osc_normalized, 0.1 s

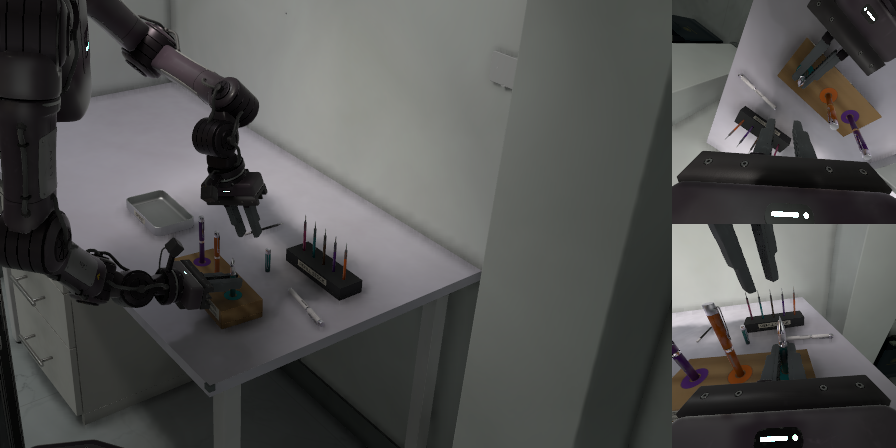R 375 29 74, 92 33 -21, 34 -94 0, 9. L 408 65 167, 30 2 -95, -79 56 -24, 25. Base. Camera 204 -1387 998, 22 85 -48, 97 -22 6

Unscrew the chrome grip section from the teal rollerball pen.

[0.000, 0.000, 0.000, 0.000, 0.000, 0.000, 1.00, -0.027, -0.028, 0.011, 0.068, 0.029, -0.291, 0.55, 0.000, 0.000, 0.000]
